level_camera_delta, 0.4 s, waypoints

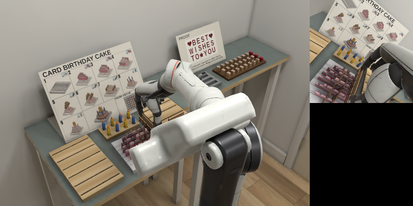R -23 818 937, -1 100 -1, -56 0 83, 53, tips 21 15 177, 21 115 178, 9 65 89, -14 61 79, -31 59 73. Base. Camera 973, 0 62 78, 100 0 0

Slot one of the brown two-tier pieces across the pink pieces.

R498509500500500500485t501510499i501491500m500500500r500500500l501500500 B500500500
